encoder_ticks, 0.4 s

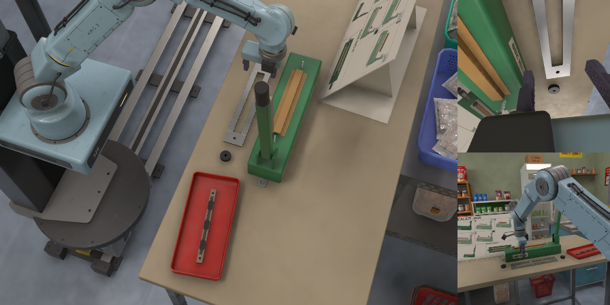R joints -38 42 -21 82 -2 69 85, 592 254 75, 1 0 -100, -100 0 -1, 64. Torso joints 456. Base. Camera 823 -599 1329, -18 42 -89, 94 34 -3
1614,2530,1807,2980,2024,2828,3012,64,456,0,0,2048

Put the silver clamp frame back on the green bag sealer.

1610,2540,1812,3007,2045,2786,3022,64,456,0,0,2048
